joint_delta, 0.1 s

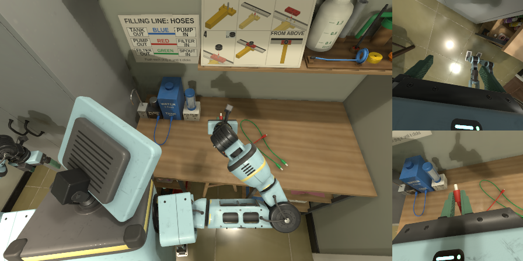R joints 125 103 -67 137 -103 76 -136, 402 -452 339, 78 -12 -61, -15 -99 0, 15. L joints 119 83 -71 131 -73 108 -129, 328 372 237, 0 0 -100, 0 -100 0, 110. Torso joints 433. Base. Camera -70 -335 1030, 53 0 -85, -11 -99 -6

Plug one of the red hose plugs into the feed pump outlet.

R500500500500500501500485 L500500500500500500500500 B503517481
